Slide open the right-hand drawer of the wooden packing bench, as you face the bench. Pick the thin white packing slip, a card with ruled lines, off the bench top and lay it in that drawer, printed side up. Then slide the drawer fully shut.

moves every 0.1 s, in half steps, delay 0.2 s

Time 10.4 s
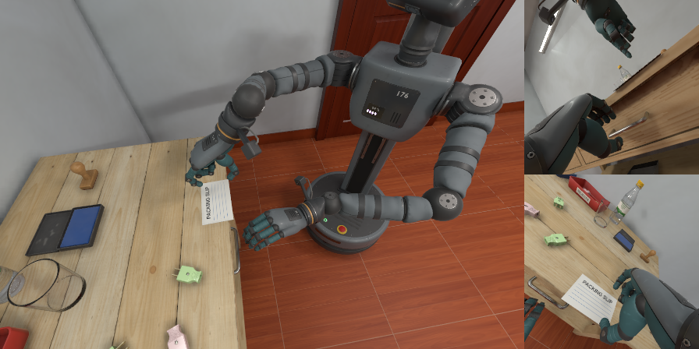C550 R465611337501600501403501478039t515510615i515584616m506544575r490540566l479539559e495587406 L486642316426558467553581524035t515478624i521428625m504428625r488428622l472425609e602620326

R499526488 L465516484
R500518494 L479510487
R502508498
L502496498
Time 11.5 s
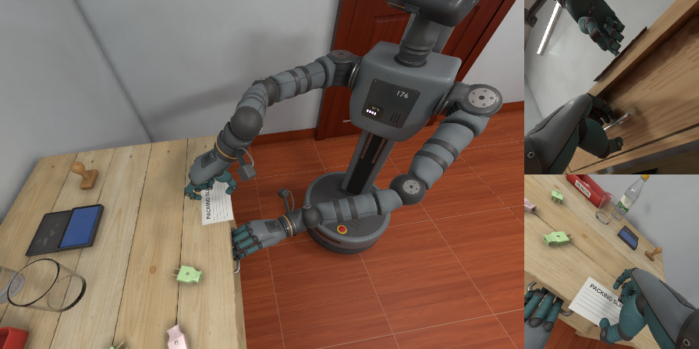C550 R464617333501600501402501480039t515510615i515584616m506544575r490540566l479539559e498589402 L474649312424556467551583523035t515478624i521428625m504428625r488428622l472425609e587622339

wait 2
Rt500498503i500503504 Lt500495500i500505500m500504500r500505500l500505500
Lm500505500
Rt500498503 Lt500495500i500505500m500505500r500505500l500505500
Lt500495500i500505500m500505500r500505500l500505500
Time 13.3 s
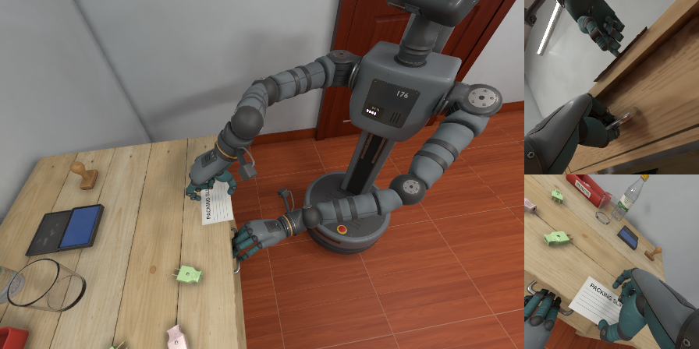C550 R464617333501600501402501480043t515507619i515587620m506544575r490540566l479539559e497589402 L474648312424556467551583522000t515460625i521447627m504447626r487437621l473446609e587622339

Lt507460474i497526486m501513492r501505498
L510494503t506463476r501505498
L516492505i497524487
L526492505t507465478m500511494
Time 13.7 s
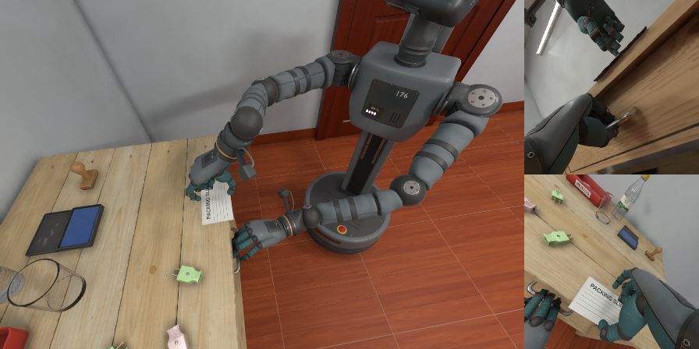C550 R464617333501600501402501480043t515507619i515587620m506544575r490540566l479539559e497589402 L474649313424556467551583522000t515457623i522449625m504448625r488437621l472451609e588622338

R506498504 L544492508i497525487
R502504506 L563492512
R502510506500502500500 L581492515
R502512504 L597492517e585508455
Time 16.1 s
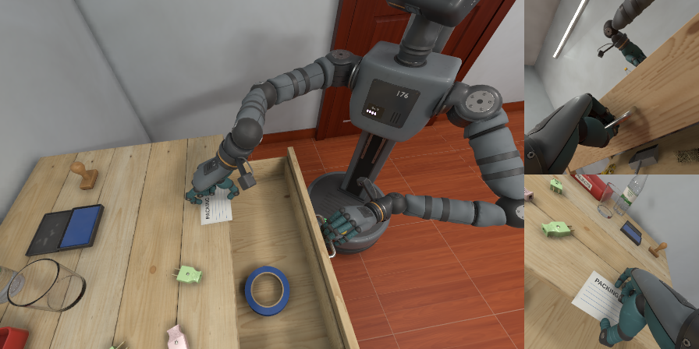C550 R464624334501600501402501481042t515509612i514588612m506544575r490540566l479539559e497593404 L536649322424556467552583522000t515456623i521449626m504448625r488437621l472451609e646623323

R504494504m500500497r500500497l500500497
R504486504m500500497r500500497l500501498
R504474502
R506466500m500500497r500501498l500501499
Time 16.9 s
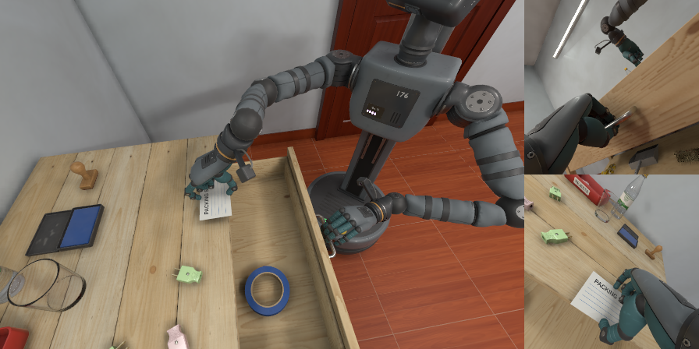C550 R464619334502600501402502481041t515509616i515585616m506544568r490541561l478540555e497590403 L536649322424556467552583522000t515456623i521449626m504448625r488437621l472451609e646623323

R506496502
R524486507
R547476513
R571476518e495482512
R591486521500502500500e495468514
R599508524e497470510
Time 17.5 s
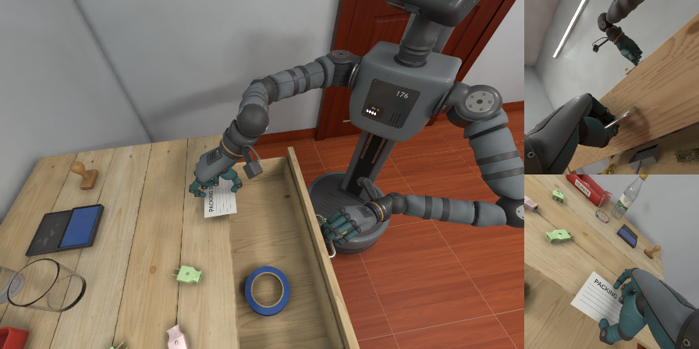C550 R468616335501600501402501481041t515509616i515585616m506544568r490541561l478540555e496589404 L536649322424556467552583522000t515456623i521449626m504448625r488437621l472451609e646623323

R593532521500502500500e497482510
R567566516500504500500e500490502
R539592510e498510502
R520604505500502498500
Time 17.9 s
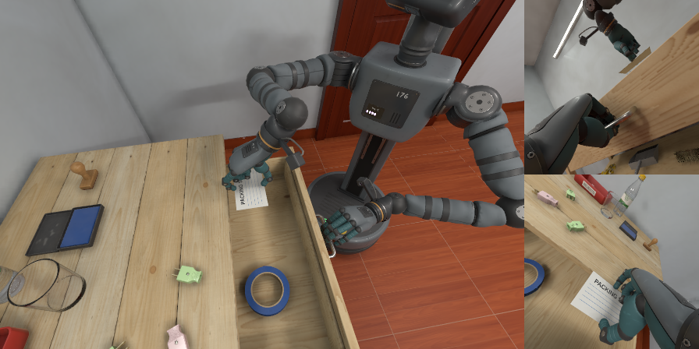C550 R489620340500600500402500483041t515509616i515585616m506544568r490541561l478540555e495583408 L536649322424556467552583522000t515456623i521449626m504448625r488437621l472451609e646623323

R508606502500502498500
R504598502 Lt510466479i497526486
R504586502
R504570502
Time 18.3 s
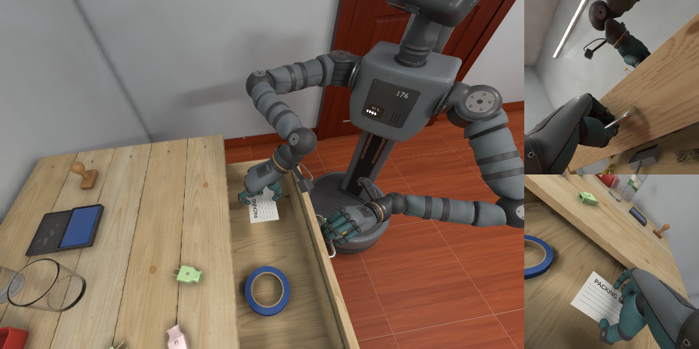C550 R492643341501600500401501485041t515509616i515585616m506544568r490541561l478540555e494592408 L536649322424556467552583522000t515456623i521449626m504448625r488437621l472451609e646623323

R502556502
R502540500
R502528500
R502514502
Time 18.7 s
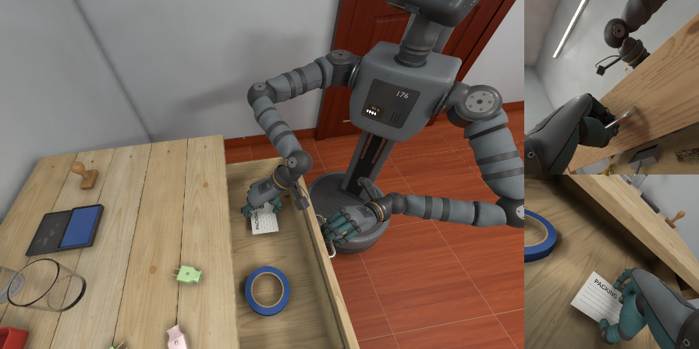C550 R493657341501600500401501485041t515509616i515585616m506544568r490541561l478540555e495598408 L536649322424556467552583522000t515456623i521449626m504448625r488437621l472451609e646623323

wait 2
R502500502t500502500i500498500 Lt505481492i498514494m500506497r500503499
R502498502t499500500i500499500 Lt500501500i500501500m500501500r500501500
R502492502t500499502i500501502 Li500499500m500499500r500499500l500499500
R502482502t500498503i500502503 Lt501501499i501499499m500499499r500498500l500498500
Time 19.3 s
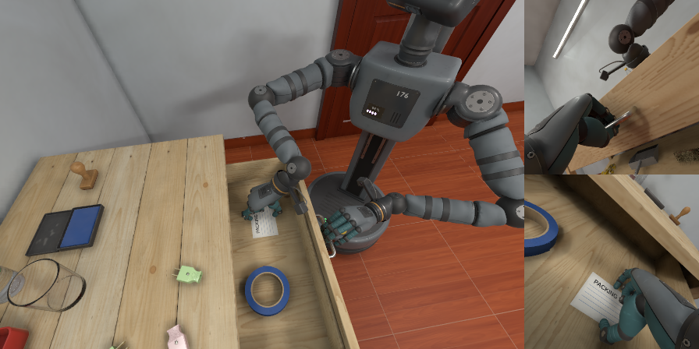C550 R493660341501600500401501485041t515509616i514585616m506544568r490541561l478540555e495599408 L536649322424556467551583522000t515457623i521448626m504448625r488437621l472451609e646623323

R502458500t501497505i500503505 Lt501500500i500498500m500499499r500497500l500497500
R502434500t500497505i500505507m500500502r500500502l500500501 Lt500501499i500498499m500499498r500497500l500496500
R502412502t499493505i501505506m500500504l500499502 Lt500509500i500490499m501493498r500492500l500489500
R502398502t501495503i501506503m500500505l501499503 Lt500518500i500485499m501487498r500487500l500485500
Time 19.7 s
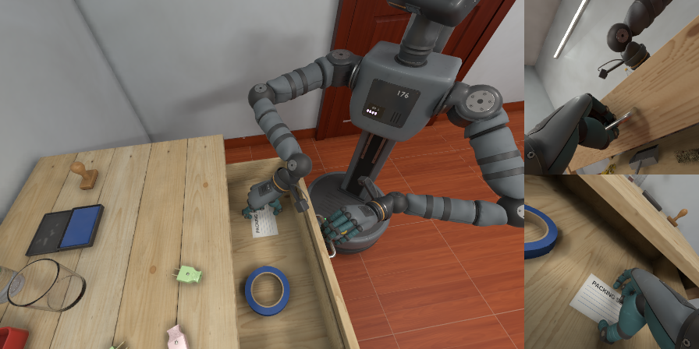C550 R493656341501600500401501485045t515506619i514587619m506544568r490541561l478540555e495597408 L536648322424556467551583522000t515460623i522446626m503444626r488435621l472449609e647623323

R502394500t502496501r500500502 L504500500t500519501i500484500m501483498r500486501l500482500
R502394500t502498501i500502501m500500502l500500502 L502502500t500511501i500491500m500489500
R502396500t499498500r500500502e510436497 L500504500t500503501m500497501r500497500l500492500
R500402502l500500501e514426501 L498504500r500502500
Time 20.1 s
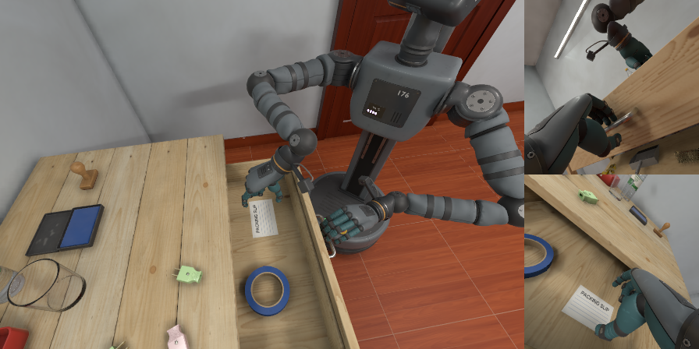C550 R493635341501600500401501485054t516500624i515595625m506544573r490541563l479539558e495587408 L537648322424556467551583523029t515475624i521432625m504431624r488422621l472433609e647623323

R500416502t499500500i500499500r500499501e518430501 Lr500504500
R502436502e518444501 L500502500r500504500
R502466502e512468499 Lr500504500
R500490502 Lr500504500
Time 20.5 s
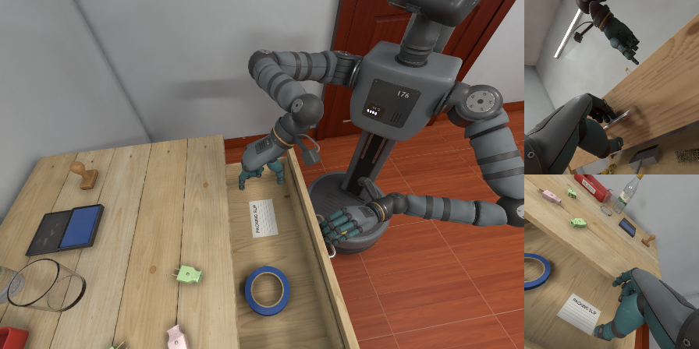C550 R493614341501600500401501485056t515498624i515595626m506544574r490541565l479539559e497572409 L537649322424556467551583523035t515478625i522428625m504427625r488421622l472426609e647623323

Lr500504500
Lr500503500
hold
hold
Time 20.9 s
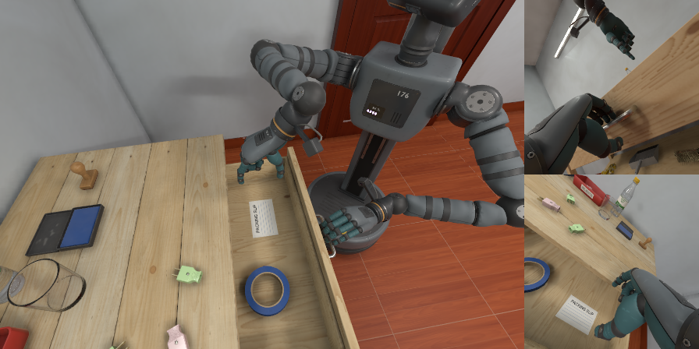C550 R493609341501600500401501485056t515499624i515595626m506544574r491540566l479539559e499568409 L537649322424556467551583523035t515478625i522428625m504428625r488426622l472426609e647624323

L502498502
hold
R500500502 L502498502
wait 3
L486500499
L470500496
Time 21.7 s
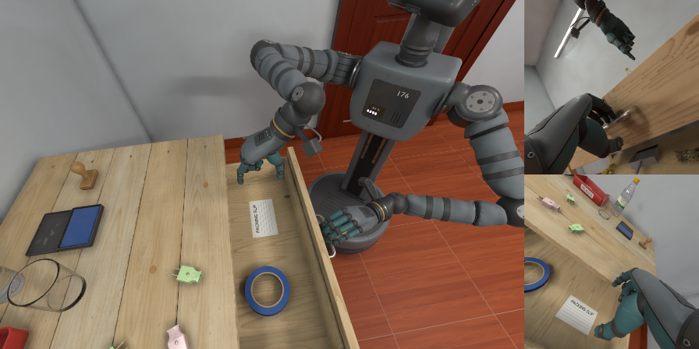C550 R493610341501600500401501485056t515499624i515595626m506544574r491540566l479539559e498568409 L537649322424556467551583523035t515478625i522428625m504428625r488427622l472426609e647624323

L452498493
L434502492i500494502
L411504487i500490503e416508495
L395504486i500488504m500496502e404506501
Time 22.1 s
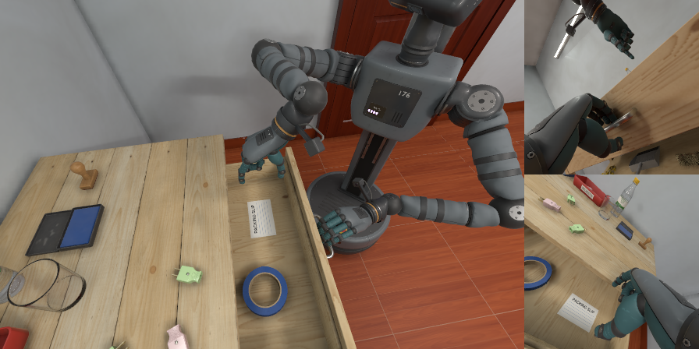C550 R494609341501600500401501485056t515499624i515595626m506544574r491540566l479539559e499568409 L529648320424555466550583523030t515478625i521436623m504431624r488427622l472426609e639626322

L391504486i500487504e399506508
L391502486i501486503m499496502e399504514
R504498500 L395502484i501485502e403500521
L399500484i501484502e404496529
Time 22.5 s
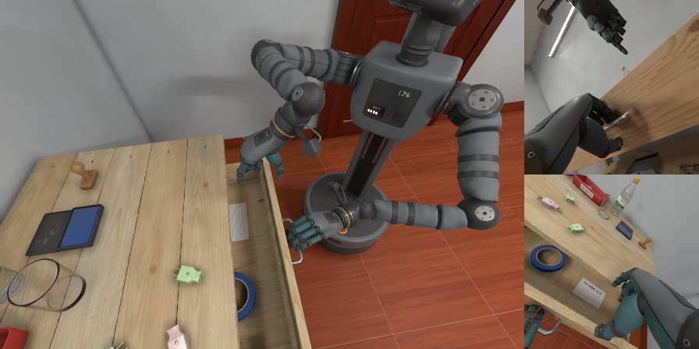C550 R493610341501600500401501485056t515499624i515595626m506544574r491540566l479539559e498568409 L510649318424555467551583522032t515478625i520434625m504428626r488427622l472426609e625627323

R500500502 L405500487i501484502m500498500
L411498487i501483502
L421498488i501482502
L430498490i501481502m500501500
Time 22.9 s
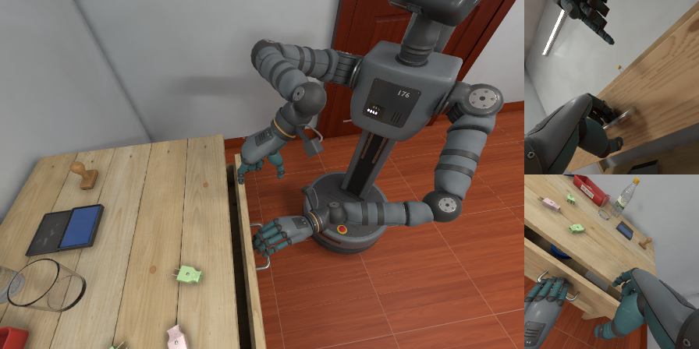C550 R493610340501600500401501485056t515499624i515595626m506544574r491540566l479539559e499568409 L488649314424556467551583522033t515478625i521433625m504427626r488427622l472426609e601626330

R500498502 L444498491i501481502
L454498493i501480502
L464496494i501480501m500501499
L474496497i501479501
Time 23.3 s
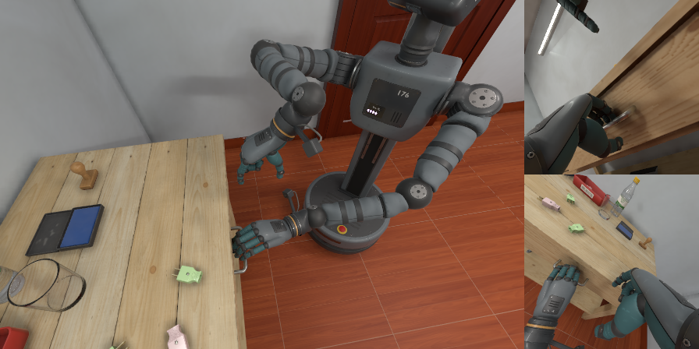C550 R493610341501600500401501485056t515499624i515595626m506544574r491540566l479539559e499568409 L476650313424556467551583522034t515478625i521431625m504427626r488427622l472426609e588624338

L484496497
Li501478501
Li501477501
Li501476501
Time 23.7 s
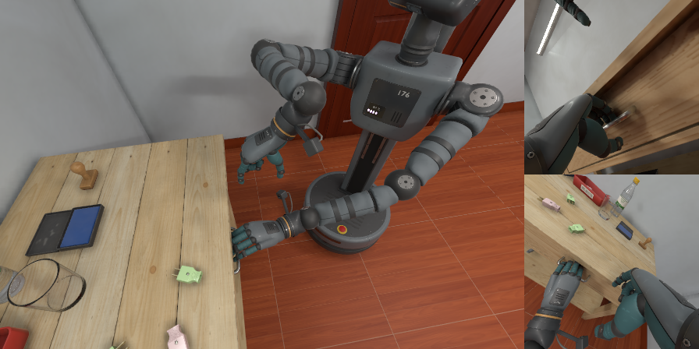C550 R493609341501600500401501485056t515499624i515595626m506544574r491540566l479539559e499568409 L473649312424555467551583522033t515478625i521432624m504428625r488427622l472426609e584622342

L498496500t500503500i501473501m500498500r500498500l500498500
L514486507t500508500i501465500m500492501r500492500l500492500
L531472514t500511500i501461498m500489501r500490500l501492500
L551462519i501465495m500492500r500492500l501494500e565508448
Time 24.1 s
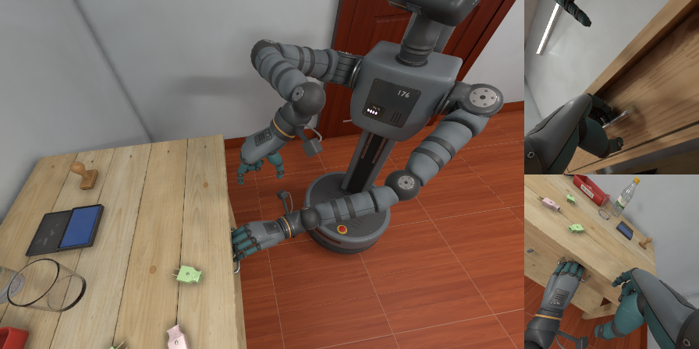C550 R493610340501600500401501485056t515499624i515595626m506544574r491540566l479539559e499568409 L474650312424556467551583522037t515480625i521429624m504427625r488426622l472424609e585622342

L569462520l500496500e573502444
L583472515i500504500e579502450
R504498502 L586482509i500513503e578500460
R504500500 L578492504i499521504e570500470
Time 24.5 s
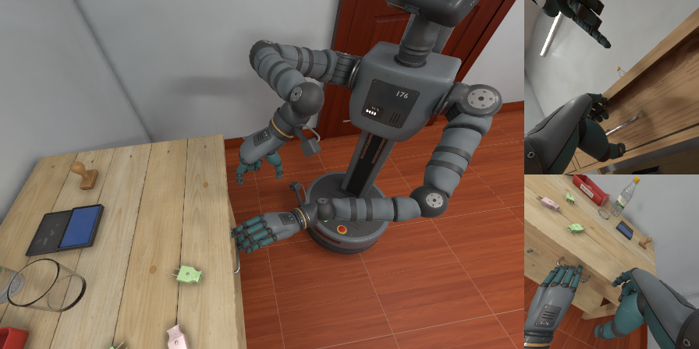C550 R492610341501600500401501485056t515499624i515595626m506544574r491540566l479539559e498568410 L488643316424556467551583523069t515489625i522394622m504418625r488417622l472415609e603625328

R502500500 L562496503i499516502
L540496502i500510501
hold
L504498500i500502500
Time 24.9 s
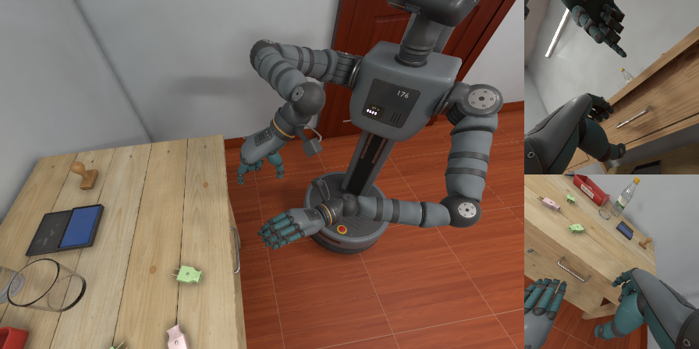C550 R493610341501600500401501485056t515499624i515595626m506544574r491540566l479539559e498568409 L501642317424556467551583523058t515490625i521415626m504418625r488417622l472415609e615625323

hold
hold
hold
hold
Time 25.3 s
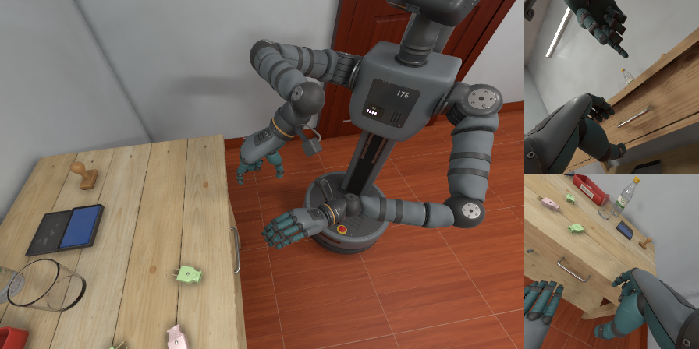C550 R493610341501600500401501485056t515499624i515595626m506544574r491540566l479539559e498568409 L501641317424556467551583523057t515490625i521417626m504418625r488417622l472415609e615625323

hold
hold
hold
hold
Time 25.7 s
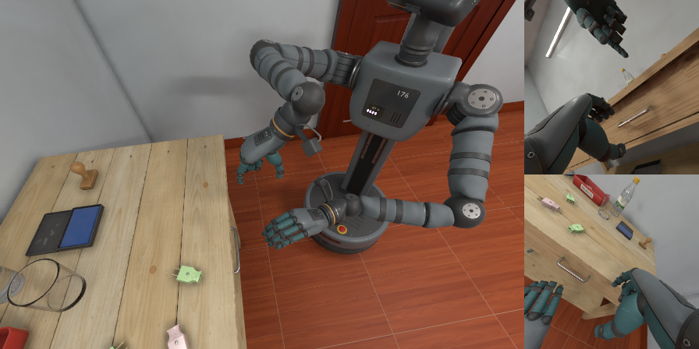C550 R493610341501600500401501485056t515499624i515595626m506544574r491540566l479539559e498568409 L501641317424556467551583523057t515490625i521417626m504418625r488417622l472415609e616625323

done
